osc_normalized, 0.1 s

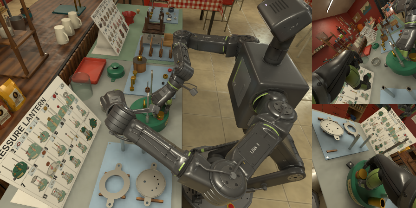R 412 49 93, 2 1 -100, 81 58 2, 23, tips 14 20 124, 15 73 125, 7 45 70, -10 41 62, -21 40 56. L 563 192 246, 14 -35 -93, -37 85 -37, 28, tips 16 -17 107, 16 -76 108, 6 -44 74, -10 -40 66, -21 -39 59. Base. Camera 408 705 808, 3 -71 -71, -99 -9 5

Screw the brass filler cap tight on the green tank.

[0.000, 0.000, 0.000, 0.000, 0.000, 0.000, 0.55, -0.043, 0.019, 0.000, 0.041, -0.017, 0.000, 0.000, 0.000, 0.000, 0.000, 0.000, 0.000, 0.000, 0.000, 0.000, 0.000, 0.000, 0.000, 0.000, 0.000, 0.000, 0.42, 0.000, 0.000, 0.000, 0.000, 0.000, 0.000, 0.000, 0.000, 0.000, 0.000, 0.000, 0.000, 0.000, 0.000, 0.000, 0.000, 0.000, 0.000]
